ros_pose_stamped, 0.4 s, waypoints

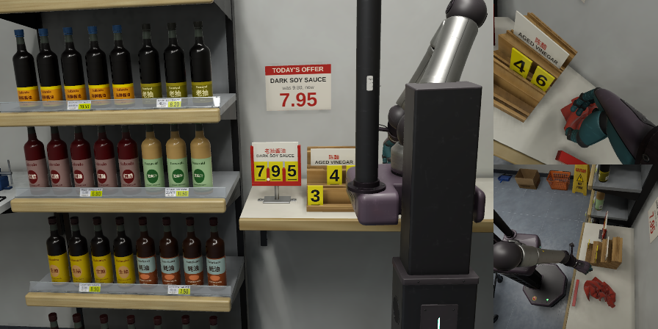R 479 -10 149, 6 0 -100, 99 -8 6, 32, tips 15 24 125, 24 70 125, 6 70 125, -10 40 66, -22 39 60. Camera -1272 354 656, 96 6 -26, 5 -100 -4
pose: {position: {x: 0.4785, y: -0.0104, z: 0.1495}, orientation: {x: 0.735, y: 0.677, z: 0.020, w: 0.021}}
gripper: {position: 0.0316}
thumb: {thumb_x: 0.0151, thumb_y: 0.0237, thumb_z: 0.1246}
index: {index_x: 0.0239, index_y: 0.0704, index_z: 0.1251}
middle: {middle_x: 0.0065, middle_y: 0.0702, middle_z: 0.1252}
ring: {ring_x: -0.0102, ring_y: 0.0402, ring_z: 0.0662}
little: {little_x: -0.0217, little_y: 0.0390, little_z: 0.0597}

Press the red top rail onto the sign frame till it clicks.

pose: {position: {x: 0.4269, y: -0.1491, z: 0.0542}, orientation: {x: 0.732, y: 0.681, z: 0.019, w: 0.019}}
thumb: {thumb_x: 0.0150, thumb_y: 0.0234, thumb_z: 0.1245}
index: {index_x: 0.0239, index_y: 0.0713, index_z: 0.1253}
middle: {middle_x: 0.0064, middle_y: 0.0703, middle_z: 0.1252}
ring: {ring_x: -0.0102, ring_y: 0.0402, ring_z: 0.0659}
little: {little_x: -0.0214, little_y: 0.0390, little_z: 0.0598}
